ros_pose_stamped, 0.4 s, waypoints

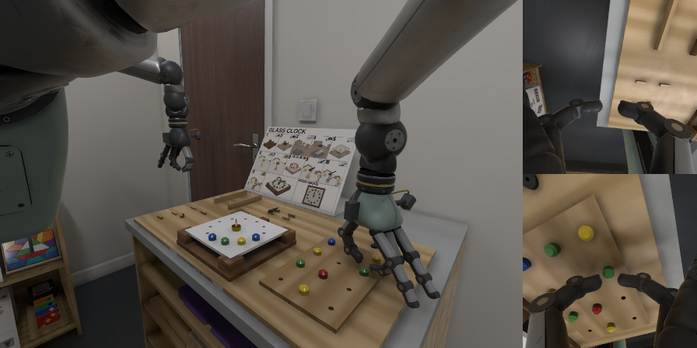R 517 -300 37, -1 0 -100, -34 -94 0, 18, tips 0 -19 129, 23 103 129, 0 17 131, -23 102 129. L 485 324 126, 0 -1 -100, 7 -100 1, 18, tips 0 19 129, 23 -103 129, 0 -17 130, -23 -102 129. Base. Camera 93 -452 303, 69 69 -22, 71 -71 0
right_pose: {position: {x: 0.5166, y: -0.3000, z: 0.0371}, orientation: {x: -0.985, y: 0.172, z: 0.004, w: 0.001}}
right_gripper: {position: 0.0184}
right_thumb: {thumb_x: 0.0000, thumb_y: -0.0191, thumb_z: 0.1287}
right_index: {index_x: 0.0230, index_y: 0.1030, index_z: 0.1289}
right_middle: {middle_x: 0.0000, middle_y: 0.0171, middle_z: 0.1308}
right_ring: {ring_x: -0.0230, ring_y: 0.1023, ring_z: 0.1289}
left_pose: {position: {x: 0.4854, y: 0.3237, z: 0.1260}, orientation: {x: 0.999, y: 0.033, z: -0.002, w: 0.003}}
left_gripper: {position: 0.0180}
left_thumb: {thumb_x: 0.0000, thumb_y: 0.0191, thumb_z: 0.1290}
left_index: {index_x: 0.0230, index_y: -0.1026, index_z: 0.1290}
left_middle: {middle_x: 0.0000, middle_y: -0.0166, middle_z: 0.1302}
left_ring: {ring_x: -0.0230, ring_y: -0.1023, ring_z: 0.1293}
base: {forward: 0.0000, left: 0.0000, turn_left: 0.000}

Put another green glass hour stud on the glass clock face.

right_pose: {position: {x: 0.5171, y: -0.2995, z: 0.0296}, orientation: {x: -0.985, y: 0.173, z: 0.002, w: 0.000}}
right_gripper: {position: 0.0106}
right_thumb: {thumb_x: 0.0000, thumb_y: -0.0146, thumb_z: 0.1287}
right_index: {index_x: 0.0230, index_y: 0.1029, index_z: 0.1291}
right_middle: {middle_x: 0.0000, middle_y: 0.0126, middle_z: 0.1308}
right_ring: {ring_x: -0.0230, ring_y: 0.1015, ring_z: 0.1295}
left_pose: {position: {x: 0.4855, y: 0.3240, z: 0.1259}, orientation: {x: 0.999, y: 0.033, z: -0.002, w: 0.003}}
left_gripper: {position: 0.0172}
left_thumb: {thumb_x: 0.0000, thumb_y: 0.0190, thumb_z: 0.1290}
left_index: {index_x: 0.0230, index_y: -0.1027, index_z: 0.1289}
left_middle: {middle_x: 0.0000, middle_y: -0.0161, middle_z: 0.1304}
left_ring: {ring_x: -0.0230, ring_y: -0.1029, ring_z: 0.1287}
base: {forward: 0.0008, left: -0.0001, turn_left: 0.001}
